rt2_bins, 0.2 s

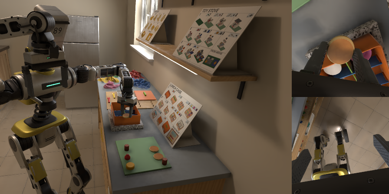R 422 -198 453, 0 0 -100, 0 -100 0, 110. L 335 329 124, 1 0 -100, -98 -18 -1, 46. Base. Camera 1041 -544 697, -51 78 -37, 82 57 7

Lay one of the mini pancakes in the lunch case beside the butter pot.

0 128 128 128 128 128 128 0 92 152 132 128 128 128 153 128 128 128
